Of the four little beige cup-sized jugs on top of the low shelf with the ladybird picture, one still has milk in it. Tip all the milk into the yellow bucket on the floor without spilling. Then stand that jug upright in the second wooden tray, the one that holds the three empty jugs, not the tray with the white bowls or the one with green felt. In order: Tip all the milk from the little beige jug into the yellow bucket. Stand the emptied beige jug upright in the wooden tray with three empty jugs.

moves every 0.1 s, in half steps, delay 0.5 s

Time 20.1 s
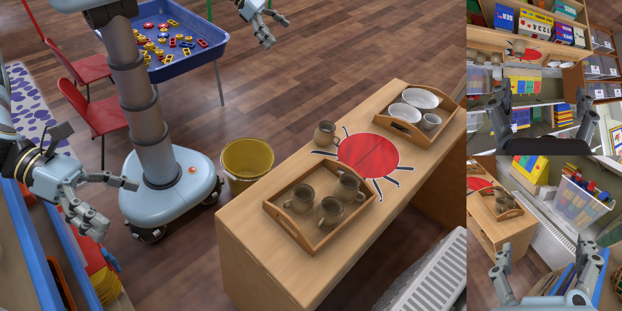C549 R451608316588540474490462408104e353597394 L535608470572559465548493587104e479579568

hold
R498508507503500501500
R495524517505500502500
R491548533510500503500
R485574552515498505500
R476596574520498508500
R469612592524500508500
R462620607527500510500
R456624620529500511500
R448620629532500512500
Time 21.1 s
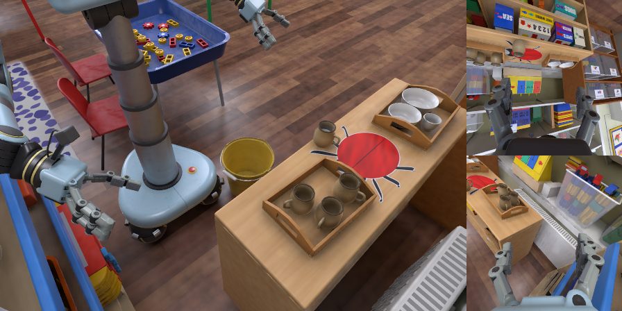C549 R450616321587543476491466406104e352598397 L535608470572559465548494587104e479579568

R445614636532500512500
R444600635529500511500
R443588631529502511500
R447572621527502510500
R453556606522500509500
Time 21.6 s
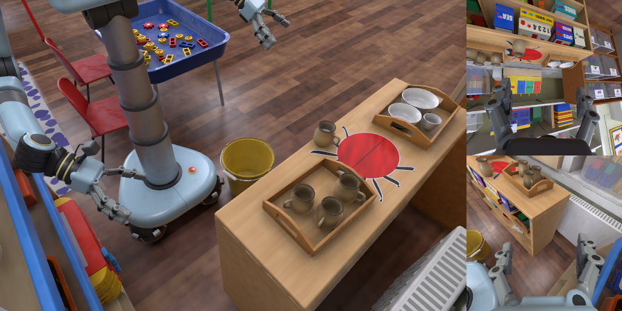C549 R440647348583555488493489401104e345603416 L535608470572559465548494587104e479579568

R464540579517500507500
R476526553510500505500
R487514530505500502500
R495504510503500501500
R498500501
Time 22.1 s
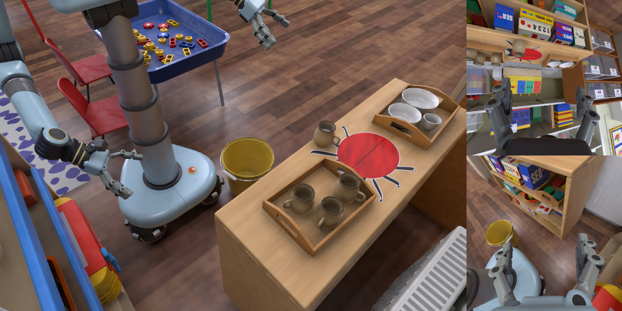C549 R426671383577563502491514401104e337603438 L535608470572559465548494587104e479579568

hold
hold
R500502500 L500502500
R500512500e500514500 L500512500e501512502
R500528500e500530500 L500528500e504526501
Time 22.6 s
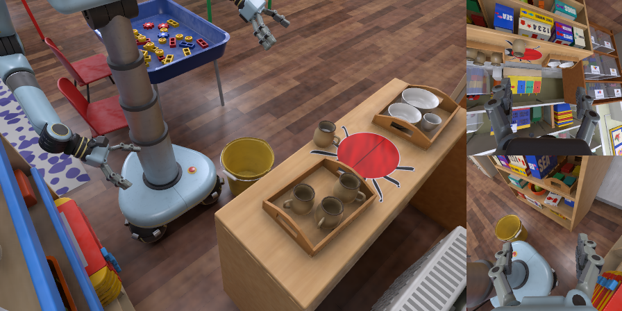C549 R421676393575565506490520403104e334601445 L535608470572559465548494587104e479579568

R500540500e500542500 L500542500e503538501
R500548500e503544497 L500550500e493546498
R500552500e505544496 L500552500e489548498
R498548501e504542499 L500546500e496542499
R498542501e500540500 L500542500e500538500
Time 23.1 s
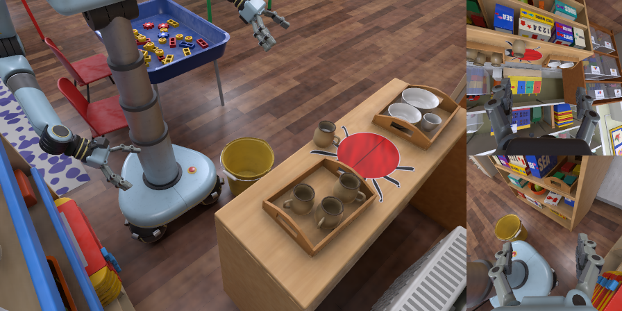C549 R421678393575565506490520403104e334602445 L535610470572559465548494587104e478580568

R500540500e500540500 L500544500e502538499
R500540500e500542500 L498546501501500502500e502540499
R500540500e499542498 L498546501503500501500e504540499
R500542500e499542498 L499546503e502540499
R500544500e501542497 L499550503503500501500e499542498
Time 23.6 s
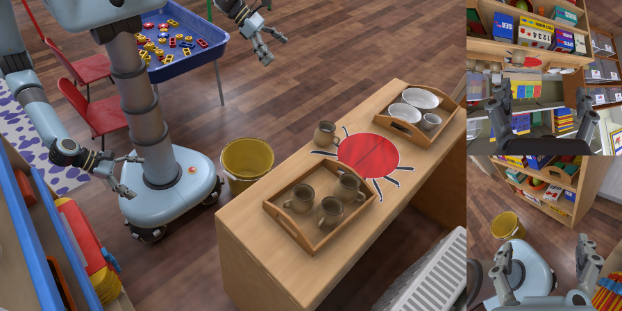C549 R421691393575565506490520403104e335613445 L535623470572559465548493587104e477591568

R500540500e499540498 L498548501e502540499
R500540500e499540498 L500546500501500502500e504540499
R500536500e497540499 L498542501501500502500e509534501
R499526498e494536500 L499530503e518528504
Re496520499 L498514501e516514503
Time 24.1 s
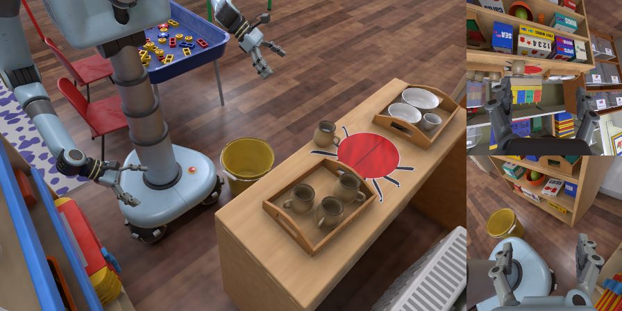C549 R421702393575565506490520403104e335624444 L535636470572560465548493587104e477602568

R502502499 L500502500
hold
hold
hold
L504502501496494501500
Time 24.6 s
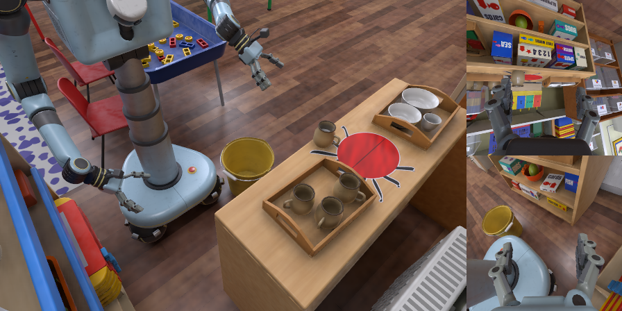C549 R421711393575565506490520403104e334635444 L534646470571562466548493587104e479611568

L512504498491486503500
L520504497481476507500
L526506495472468510500
L533508492462458513500
L539508490455450516500
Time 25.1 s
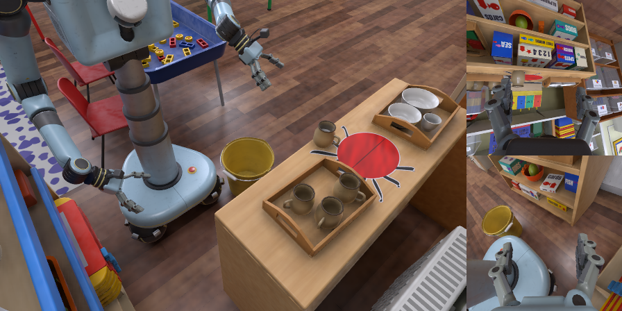C549 R421711393575565506490520403104e334635444 L535646470571562466548493587104e480611568

L539510490451446517500
L538510487448446516497
L534510484448446516500
L533510480448446516496
L530510477447448517500
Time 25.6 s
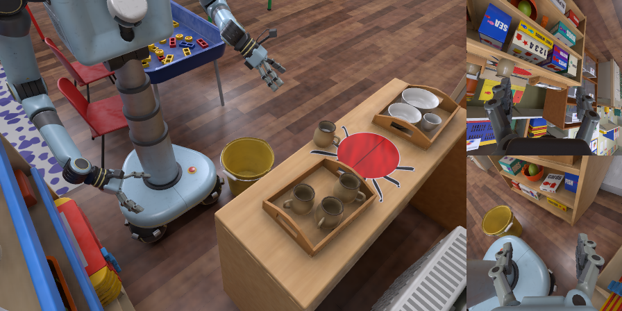C549 R421711393575565506490520403104e334635445 L543648469575561473515524596104e478620560

L527508474447448517500
L526508472447448517500
L524508466446448515500
L521508463446448515500
L518506460445448518497
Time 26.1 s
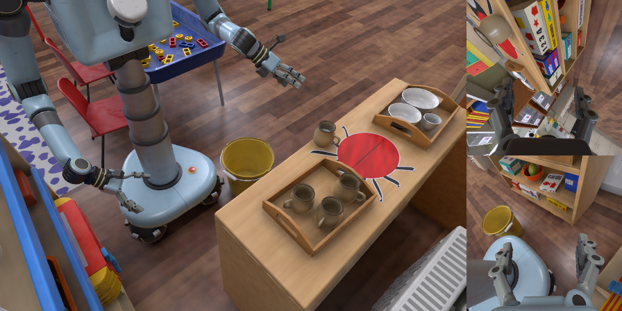C549 R421711393575565506490520403104e334635445 L551651464576562482469560573100e478628549

L514504455445448518500
L512502451447448517500
L511500447447448517500
L508498444445450519500
L506494439445450519500
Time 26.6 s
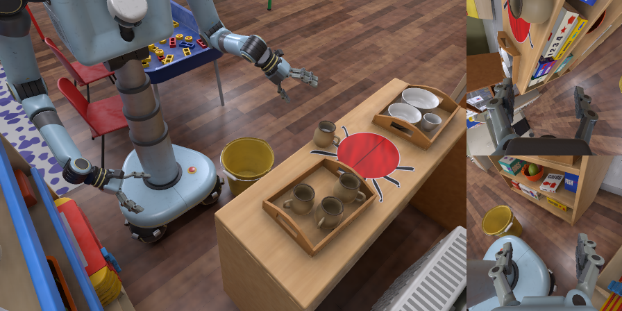C549 R421711393575565506490520403104e334635445 L558653456574565487436576513100e478636533

L502492434448448521500
L499488430448448521497
L496486429450450520500
L494484436457458517500
L494486447466466516500
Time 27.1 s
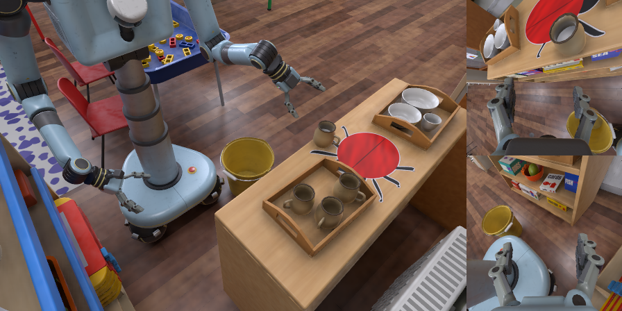C549 R421711393575565506490520403104e334635445 L561653442569572487434553447097e480640513

L495488462474476511500
L498492475484484508500
L498496488
hold
hold
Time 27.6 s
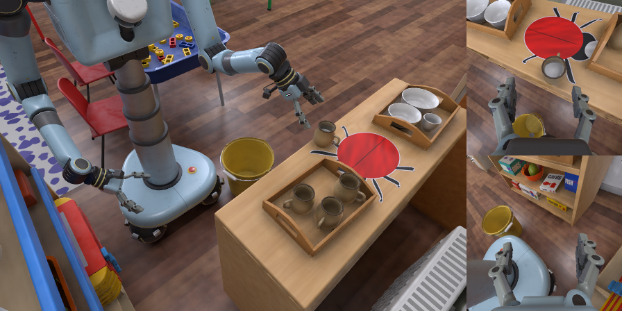C549 R421711393575565506490520403104e334635445 L560650424562577484462511408094e481639492

hold
L506508498
L511520496
L523536492497500499500
L530548489
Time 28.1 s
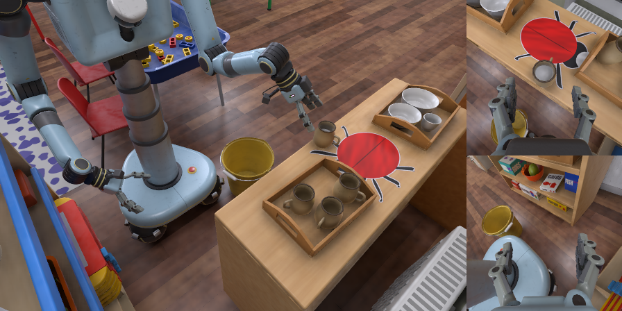C549 R421711393575565506490520403104e334635444 L560649419559579482471500404094e481638486

L535548490
L533542490500500500500
L525536493
L520528495
L516520497
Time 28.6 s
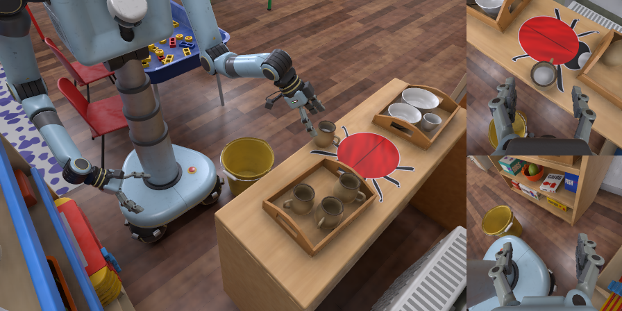C549 R421711393575565506490520403104e334635444 L563654418560578482471500404094e482638487

L510512499
L504506499
hold
hold
L500498500500500500460
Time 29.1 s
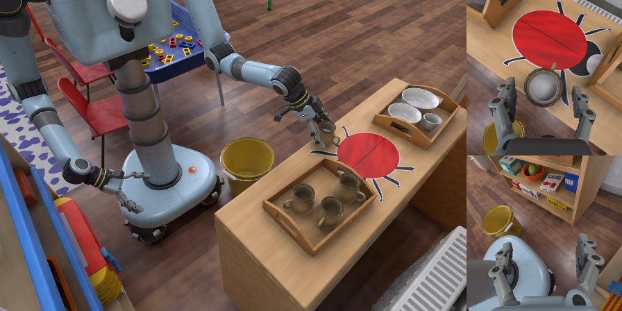C549 R421711393575565506490520403104e334635445 L570664416560578482472500404094e487636487

L501500502500500500460
L500500500500500500460
L500500500500500500462
L500498500
hold
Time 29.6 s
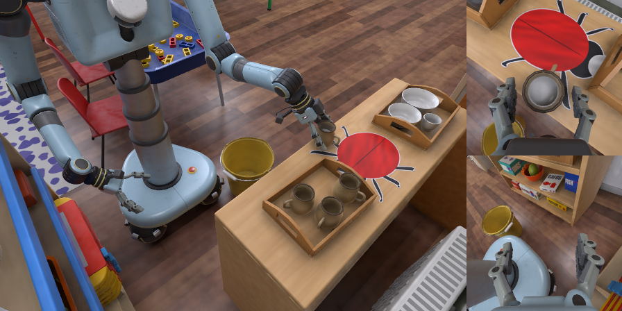C549 R421711393575565506490520403104e334635444 L571666415560578482471500404094e487636486

hold
hold
hold
hold
hold
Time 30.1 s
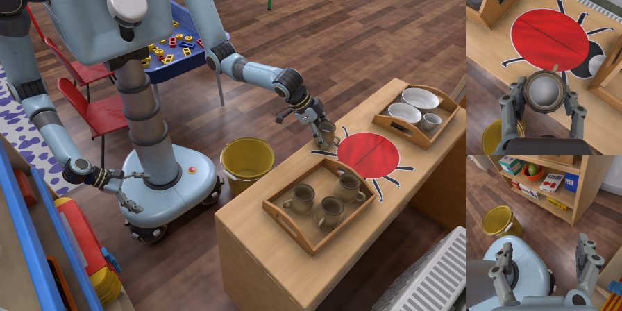C549 R421711393575565506490520403104e334635444 L572666415560578482471500404062e488636486

hold
L498488501
L496476501
L491460505
L482448515
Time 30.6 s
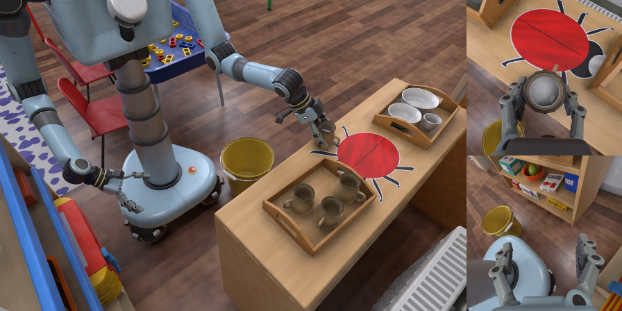C549 R421711393575565506490520403104e334635444 L572666415560578482471500404062e488636486

L465454540
L449474567500498500500
L443496584
L441512591
L444528592
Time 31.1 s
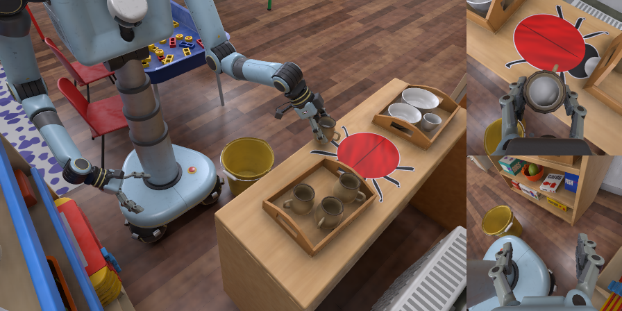C549 R421711393575565506490520403104e334635444 L570660416560578482471499404062e488636487

L447540591
L451546590
L451550588
L452552587
L452552587
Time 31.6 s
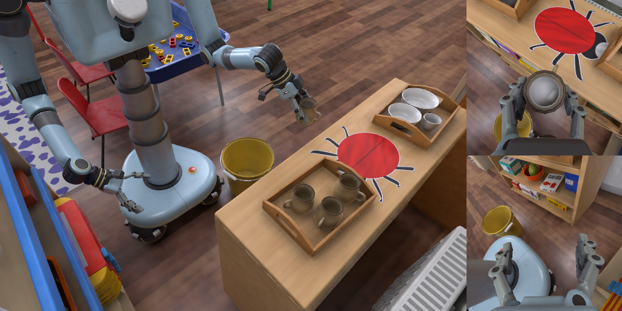C549 R421711393575565506490520403104e334635444 L556657435560578482472499404062e480640504

L452550587
L452550587
L452550587
L452550587503498501500
L452550587
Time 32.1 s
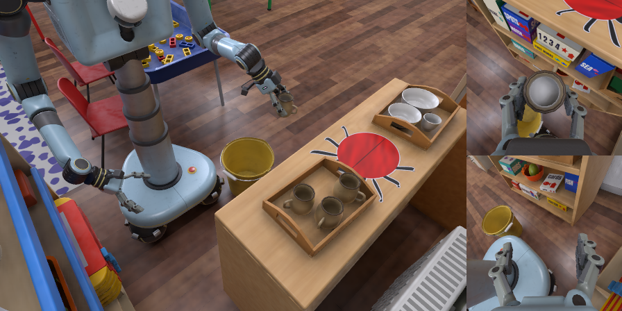C549 R421711393575565506490520403104e334635444 L544670459560578482472499404062e471637534

L452550587501500502500
L452550587
L452550587
L453548583
L457544575
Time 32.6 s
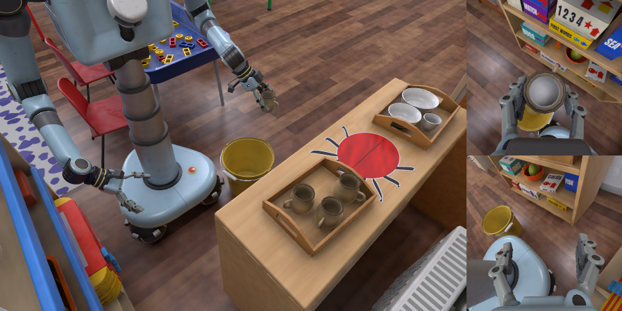C549 R421711393575565506490520403104e334635444 L531683481560578483473500404062e462624559

L463536564
L471528551501500502500
L480520535
L488512521
L494504508
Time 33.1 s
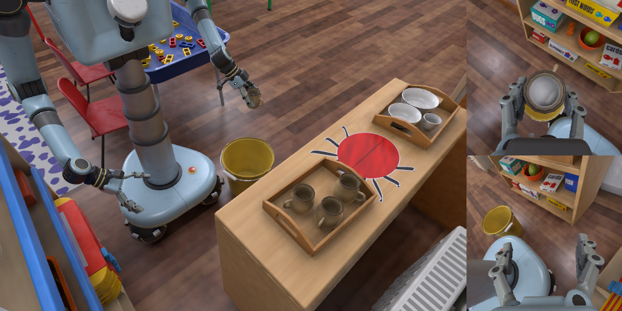C549 R421711393575565506490520403104e334635444 L519697504560578483473500404062e455610573

hold
hold
R498502501 L500500500
R498510501e499510498 L500508500e500510500
R498522501e499522498 L498522501e500520500
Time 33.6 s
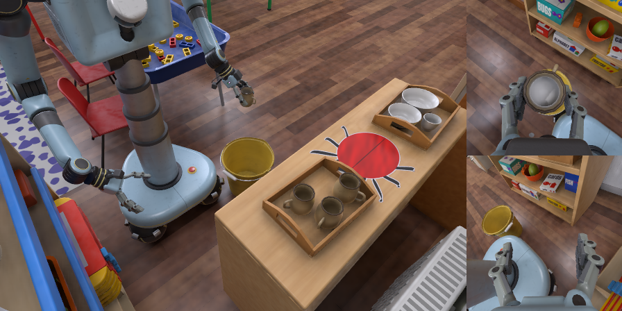C549 R421711393575565506490520403104e334635444 L514703514560579483473500404062e450605576

R500534500e499534498 L498534501e502532499
R500544500e501540497 L500542500e501538497
R500552500501500502500e505544496 L500550500e499544492
R500550500e505542496 L498550501e499544492
R500544500e501540497 L498542501e501540496
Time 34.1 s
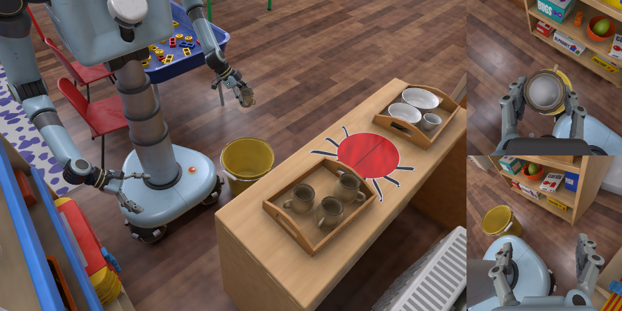C549 R421713393575565506490520403104e334636444 L514705514559579483473500404062e450606575

R498542501e499540498 L499540503e504536499
R498542501e499540498 L500540500e504536499
R500542500e499540498 L500542500e503538497
R500540500e499540498 L500538500503500501500e504536499
R499540503e499540498 L498538501e504536499
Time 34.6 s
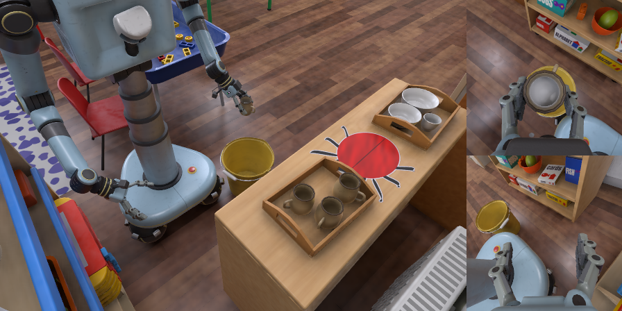C549 R421725393575566506490521403104e335646444 L513717514560579483473500404062e450617574

R498542501e499540498 L500540500500500500500e503536497
R500542500e501540497 L500540500e503536497
R500540500e501538497 L500538500e503534497
R500538500e499538498 L500538500e503534497
R502540499e501538496 L500540500e502536495
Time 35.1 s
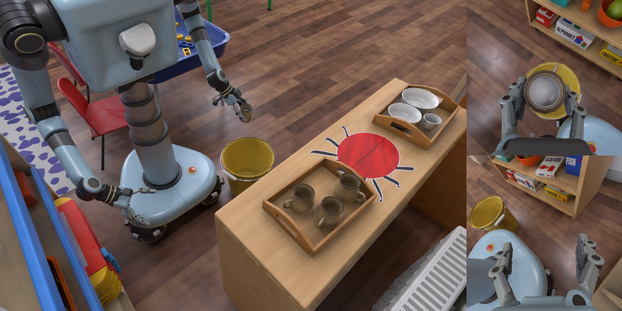C549 R421736393575566506490521403104e335657444 L513728515559579484473501404062e451627573

R502538499e501538497 L500540500e503534497
R502538499e499538498 L499538498e503534497
R499536498e497538497 L499536498e506532498
R501530497e495536498 L499528498e509526501
R501516497499500498500e496524499 L501516497e507516502
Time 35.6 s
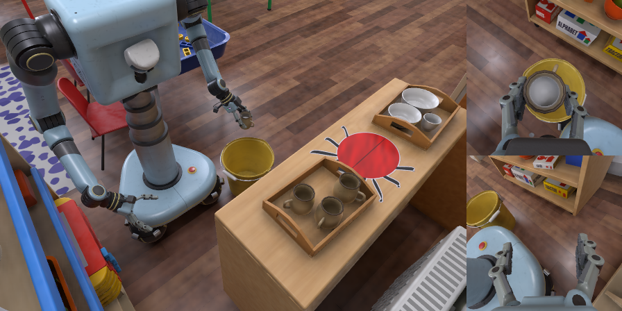C549 R421749393575566506490521403104e335669443 L513741515559579484473500404062e452638572

hold
R500500500 L500500500499500498500
hold
hold
hold
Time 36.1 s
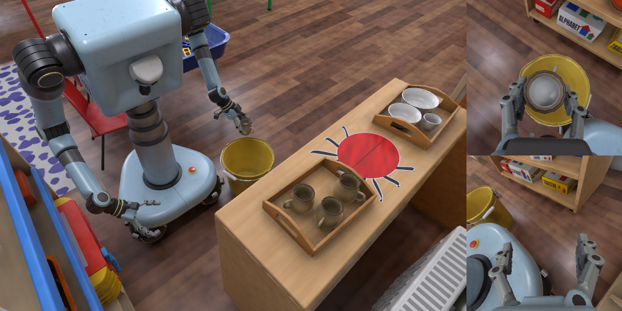C549 R421757393575566506490521403104e335677443 L513749514559579484473500404062e453645571

L501504502503502501500
L501510504507502502500
L500518506514504504500
L500524506519506506500
L503528508525510506500
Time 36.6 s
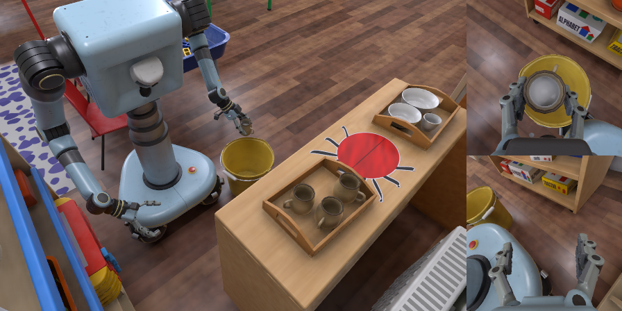C549 R421757393575566506490520403104e334678443 L514749514560578484473500404062e453646571

L504532511532512506500
L504532511534512505500
L504528511534512505500
L503524509534512505500
L505518509536512504500
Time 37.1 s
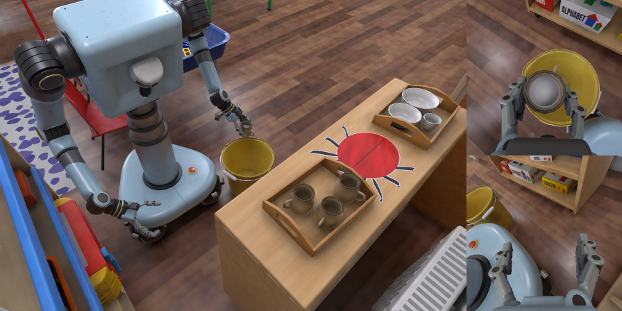C549 R421757393575566506490520403104e334678443 L514754515557582491469510405062e453649569

L505514507535512502500
L505510507534512501500
L506506506534512501500
L508502506534512501500
L508498504532510499500
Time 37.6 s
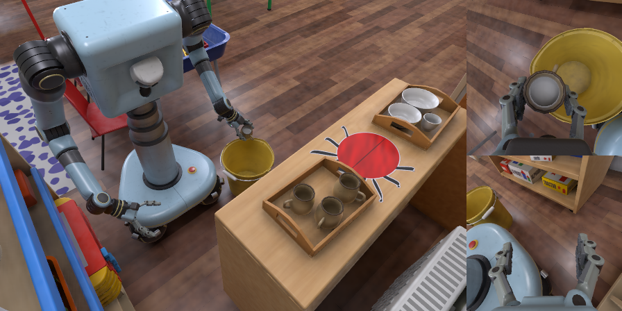C549 R421757393575566506490520403104e334678443 L515762518552585510458536417062e452659562

L505496502529510498500
L504492501527510499500
L504492501527510497500
L504492501527510497500
L506490498527510497500
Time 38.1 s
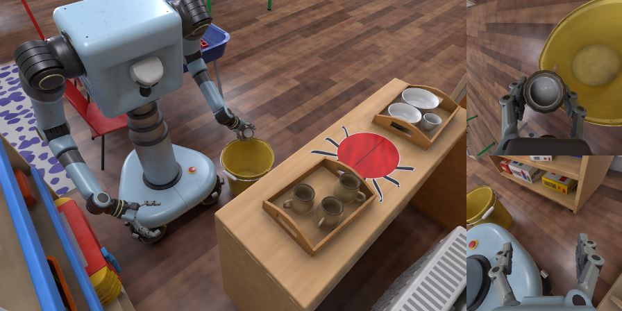C549 R421757393575566506490520403104e334678443 L517764520553579530449559437062e449667553

L506490500527510497500
L506490498527510497500
L504490499528510494500
L505490496528508494500
L505490496526510495500
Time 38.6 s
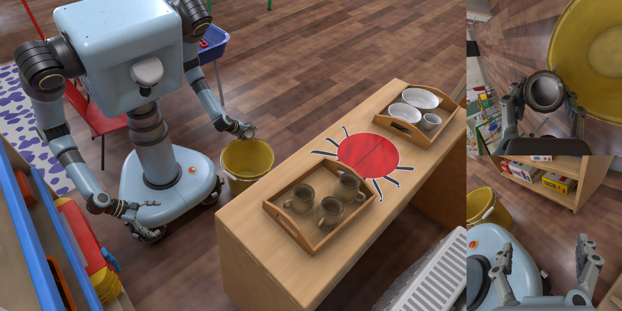C549 R421757393575566506490520403104e334678443 L518762520558568544445573459062e446673545

L504490494526510495500
L502490495527510493500
L504492494527510493500
L504492494525510493500
L504490492525510493500
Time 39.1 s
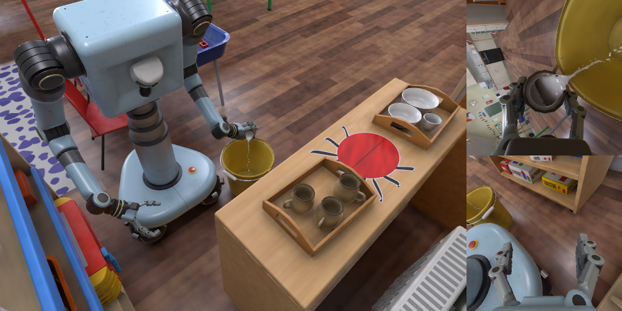C549 R421757393575566506490520403104e334678443 L520760520565554554446582484062e444677537

L502490493525510493500
L504492492524510491500
L504492492524510491500
L501492491526508491500
L501490491526508491500
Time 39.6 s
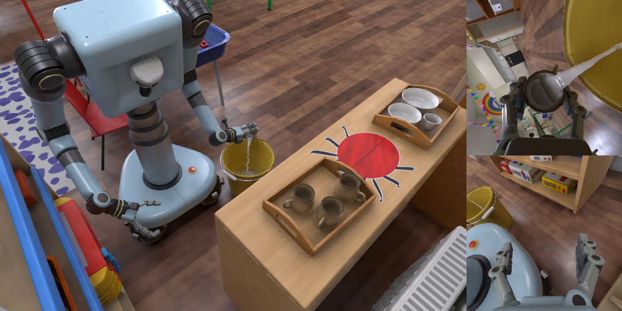C549 R421757393575566506490520403104e334678443 L521757519573536559451586509062e444680530

L501490491524510489500
L501492491526510489500
L500492489528512488500
L500492489529512487500
L500492489529512486500
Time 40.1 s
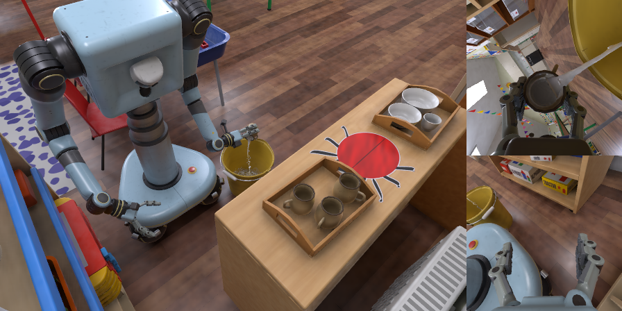C549 R421757393575566506490520403104e334678443 L522755516581513558460584536062e446684521

L500492487525510487500
L499494490519508489500
L500496494512504492500
L501498497509502495500
L501498497
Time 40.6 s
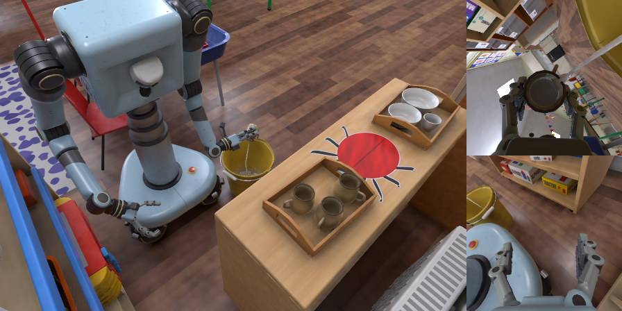C549 R421757393575566506490520403104e335678443 L522753514586491550474577558062e450686515

hold
hold
hold
hold
hold
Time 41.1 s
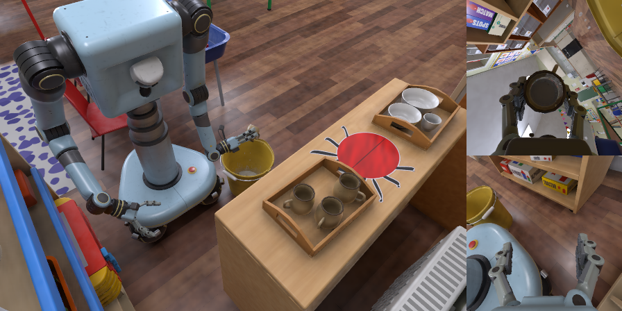C549 R421757393575566506490520403104e334678443 L522752512587478543483569570062e457688507

hold
L499502503
hold
hold
hold
